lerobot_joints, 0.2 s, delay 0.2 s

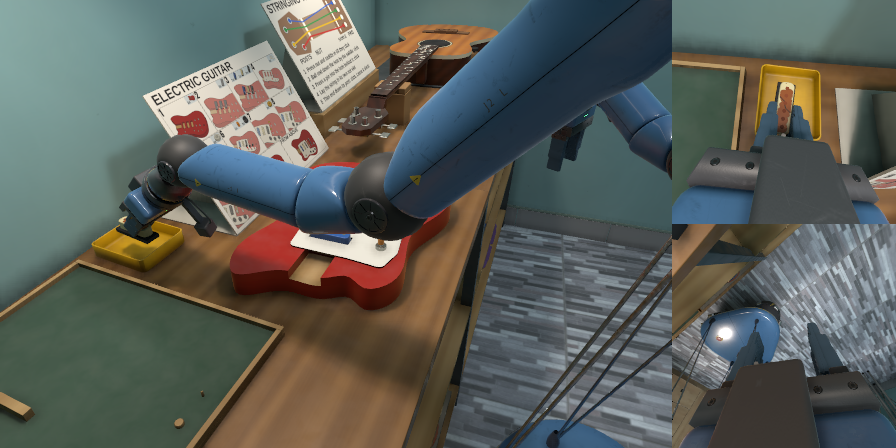R joints 32 -4 116 0 -112 -29, 355 -386 42, 1 0 -100, -5 -100 0, 60. L joints 15 33 59 1 -46 -1, 766 394 80, 70 17 -69, 24 -97 0, 19. Torso joints 699. Base. Camera 8 630 529, 61 -57 -55, -70 -71 -4
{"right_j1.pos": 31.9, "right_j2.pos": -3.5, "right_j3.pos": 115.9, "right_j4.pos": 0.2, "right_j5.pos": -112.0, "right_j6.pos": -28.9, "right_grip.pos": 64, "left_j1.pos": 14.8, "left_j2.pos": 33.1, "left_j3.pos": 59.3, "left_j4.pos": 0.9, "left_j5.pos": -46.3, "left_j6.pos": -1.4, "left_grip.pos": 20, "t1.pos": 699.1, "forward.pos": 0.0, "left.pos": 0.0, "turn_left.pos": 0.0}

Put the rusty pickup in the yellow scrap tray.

{"right_j1.pos": 31.9, "right_j2.pos": -3.6, "right_j3.pos": 115.9, "right_j4.pos": 0.2, "right_j5.pos": -112.0, "right_j6.pos": -28.9, "right_grip.pos": 64, "left_j1.pos": 13.5, "left_j2.pos": 37.0, "left_j3.pos": 50.5, "left_j4.pos": 0.2, "left_j5.pos": -41.5, "left_j6.pos": -0.4, "left_grip.pos": 0, "t1.pos": 699.1, "forward.pos": 0.0, "left.pos": -0.1, "turn_left.pos": 0.0}
